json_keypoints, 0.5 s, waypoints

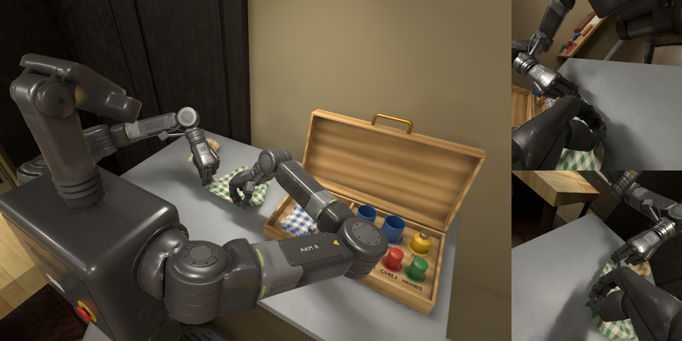R 403 -40 68, 0 0 -100, -3 100 0, 0, tips 16 42 124, 24 57 125, 6 54 125, -10 43 56, -22 42 51. L 429 137 68, 0 0 -100, 41 91 0, 0, tips 17 -40 125, 23 -59 125, 7 -50 127, -10 -43 56, -22 -42 51. Base. Camera -138 -441 724, 66 43 -62, 53 -85 -1
{"right": {"points": [402.8, -40.5, 188.4, 402.9, -50.2, 68.4, 402.3, -30.2, 68.4], "thumb": [15.6, 42.3, 123.6], "index": [23.6, 56.6, 125.0], "middle": [5.8, 53.7, 125.2], "ring": [-10.5, 43.2, 55.7], "little": [-22.1, 41.9, 50.7]}, "left": {"points": [429.1, 136.7, 187.7, 432.9, 145.6, 67.7, 424.6, 127.4, 67.7], "thumb": [17.0, -39.7, 124.5], "index": [22.9, -58.6, 124.9], "middle": [7.1, -49.6, 126.8], "ring": [-10.1, -43.0, 55.9], "little": [-21.8, -41.7, 50.8]}, "base": [0.0, 0.0, 0.000]}

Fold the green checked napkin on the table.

{"right": {"points": [394.2, -40.0, 264.7, 393.4, -49.4, 144.6, 395.0, -29.5, 144.7], "thumb": [15.8, 51.8, 120.8], "index": [22.7, 52.3, 123.6], "middle": [5.5, 48.0, 122.5], "ring": [-10.7, 43.5, 55.5], "little": [-21.4, 41.2, 51.2]}, "left": {"points": [409.3, 140.4, 260.8, 411.0, 149.9, 140.7, 407.2, 130.3, 140.8], "thumb": [16.4, -52.0, 120.2], "index": [22.9, -56.5, 124.3], "middle": [5.7, -41.5, 122.7], "ring": [-10.3, -43.3, 55.7], "little": [-21.4, -41.7, 50.8]}, "base": [0.3, -0.1, 0.000]}
